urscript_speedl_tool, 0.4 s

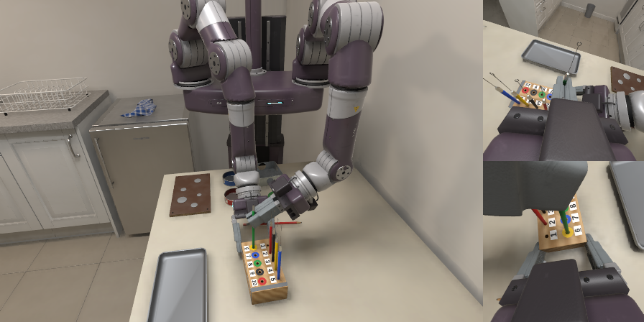R 20 545 487, 11 70 -71, -99 0 -15, 80. L 14 434 465, -84 50 -24, -27 0 96, 5. Camera 573, -2 51 86, 100 3 0

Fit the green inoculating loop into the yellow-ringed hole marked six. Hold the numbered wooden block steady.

speedl(in_tool([0.000, 0.000, 0.000, 0.00, 0.00, 0.00]), a=5) # right
rq_move(65) # right
speedl(in_tool([-0.013, -0.001, 0.008, 0.00, 0.00, 0.00]), a=5) # left
rq_move(254) # left
